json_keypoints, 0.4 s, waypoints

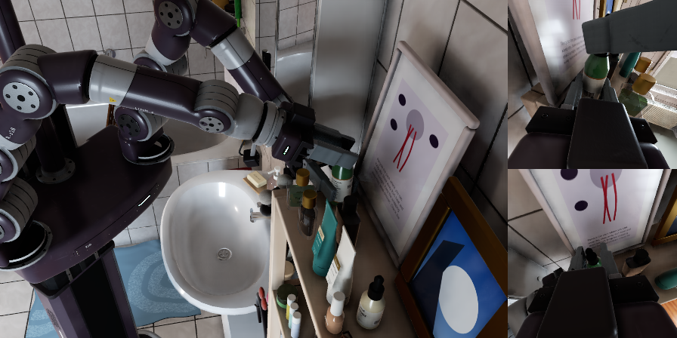R 598 137 1575, 78 50 -38, 54 -84 0, 30. L 598 137 1497, 87 -49 -9, -49 -87 0, 35. Camera 815 -446 2066, -42 62 -66, 83 56 0
{"right": {"points": [504.3, 76.8, 1620.3, 583.9, 158.4, 1575.2, 611.1, 116.4, 1575.1]}, "left": {"points": [494.2, 195.6, 1507.9, 585.0, 113.2, 1497.2, 611.8, 160.8, 1497.3]}}

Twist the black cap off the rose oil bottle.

{"right": {"points": [488.3, 124.3, 1621.4, 595.8, 161.9, 1576.2, 601.6, 112.2, 1576.3]}, "left": {"points": [494.8, 195.6, 1507.0, 589.2, 119.5, 1496.4, 608.8, 154.4, 1496.5]}}
